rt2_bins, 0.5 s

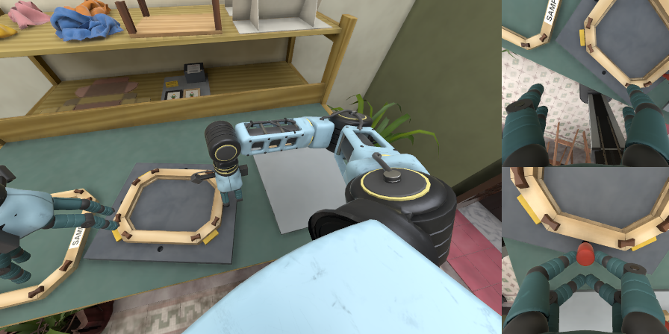R 362 -170 948, 0 0 -100, 91 -41 0, 19, tips 19 -17 131, 19 18 131, -19 7 128, -19 -6 128. L 385 146 1102, 0 0 -100, 0 -100 0, 112, tips 19 66 131, 19 -66 131, -19 -66 131, -19 66 131. Base. Head -39 52. Camera 112 -47 1428, 48 -39 -79, -62 -78 0

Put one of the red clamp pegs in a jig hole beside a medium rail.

0 128 127 115 127 129 128 246 128 128 128 128 128 128 128 128 128 128 128 128 128 128 128 128 128 128 0 128 128 128 128 128 128 128 128 128 128 128 128 128 128 128 128 128
